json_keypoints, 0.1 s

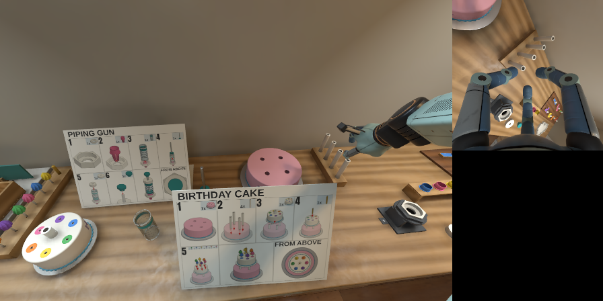R 474 -268 1041, 57 -22 -79, 31 -84 45, 34, tips 0 -27 147, 21 12 147, -21 12 147. Base. Head -6 42. Camera 60 202 1445, 73 -7 -67, -10 -100 0
{"arm": {"points": [405.2, -241.9, 1136.4, 465.3, -245.6, 1029.1, 482.1, -291.1, 1053.8], "thumb": [0.0, -27.4, 146.5], "index": [20.9, 12.0, 146.7], "middle": [-20.9, 12.0, 146.6]}, "base": [0.0, 0.0, 0.000], "head": [-0.098, 0.740]}

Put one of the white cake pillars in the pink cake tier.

{"arm": {"points": [424.9, -269.4, 1115.4, 474.4, -274.7, 1003.9, 494.4, -309.8, 1023.5], "thumb": [0.0, -23.5, 146.5], "index": [19.9, 11.0, 146.7], "middle": [-19.9, 12.0, 146.6]}, "base": [0.0, -0.1, 0.000]}
